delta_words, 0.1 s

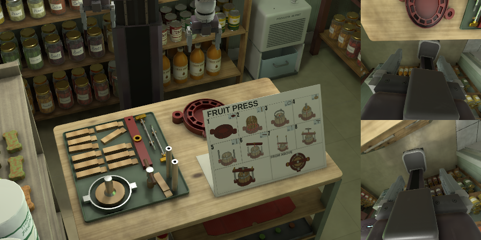R -300 994 1548, 0 100 0, -99 0 -14, 94. L 90 1036 1466, 0 100 0, -99 0 -14, 94. Base. Camera 2173, 0 69 72, 100 -1 0

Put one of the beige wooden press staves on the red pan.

R near 1 tipaway 0 L near 1 B529489516
